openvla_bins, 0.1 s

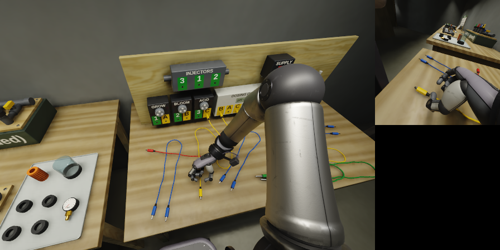R 50 213 565, -2 97 24, -100 -3 2, 12, tips 14 22 91, 14 57 92, 6 37 62, -9 34 55. Base. Head -12 48. Camera 601, 0 -67 -74

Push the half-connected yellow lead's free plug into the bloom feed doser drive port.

128 134 129 128 128 128 40 128 128 128 128 128 128 128 128 128 128 128 128 128 128 128 128 128
